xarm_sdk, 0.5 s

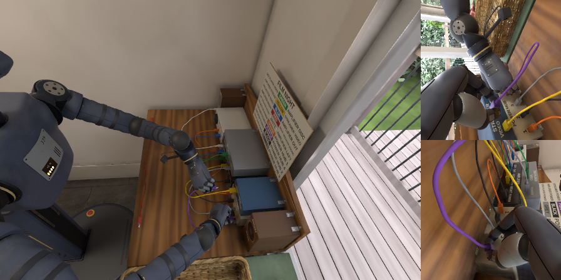R 712 -132 38, 66 3 -75, 3 100 6, 0, tips 3 35 124, 16 53 125, 7 45 62, -10 43 56, -22 42 51. L 640 -51 162, 64 -1 -76, 1 100 0, 2, tips 15 -35 124, 17 -57 126, 7 -45 62, -10 -43 56, -22 -42 50. Base. Camera 532 -439 870, 14 66 -74, 99 -12 9
right.set_servo_cartesian([712.2, -131.8, 38.5, 175.1, 41.1, 174.8])
right.set_gripper_position(0)
right.move_thumb(3.2, 35.2, 123.9)
right.move_index(16.4, 53.1, 125.4)
right.move_middle(6.7, 45.0, 62.1)
right.move_ring(-10.1, 43.3, 55.6)
right.move_little(-21.9, 41.8, 50.5)
left.set_servo_cartesian([639.8, -50.7, 162.2, -179.9, 40.1, 179.3])
left.set_gripper_position(14)
left.move_thumb(15.1, -34.8, 124.4)
left.move_index(16.8, -57.4, 126.1)
left.move_middle(6.7, -45.2, 62.0)
left.move_ring(-10.0, -43.3, 55.7)
left.move_little(-21.9, -42.3, 50.4)
base.move(0.0, 0.0, 0.0)

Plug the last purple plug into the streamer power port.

right.set_servo_cartesian([713.9, -131.3, 37.5, 174.5, 43.6, 167.0])
right.move_thumb(11.0, 53.3, 118.3)
right.move_index(19.4, 37.1, 118.9)
right.move_middle(6.6, 45.0, 62.1)
right.move_ring(-10.0, 42.9, 55.6)
right.move_little(-21.5, 41.5, 50.9)
left.set_servo_cartesian([639.6, -50.6, 162.4, -179.9, 40.1, 179.3])
left.set_gripper_position(0)
left.move_thumb(17.8, -49.2, 119.6)
left.move_index(18.6, -42.7, 120.5)
left.move_middle(6.6, -45.1, 62.3)
left.move_ring(-10.1, -43.8, 55.2)
left.move_little(-21.5, -42.2, 50.4)
base.move(0.2, 0.0, 0.0)
